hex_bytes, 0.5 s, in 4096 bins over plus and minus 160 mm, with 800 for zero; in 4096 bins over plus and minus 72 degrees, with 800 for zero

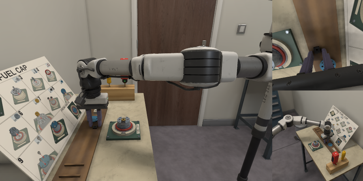R -165 360 560, 0 100 -1, -100 0 -2, 25. Camera 385, 0 37 93, 100 1 0

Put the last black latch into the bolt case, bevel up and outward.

80080281980080080EE98
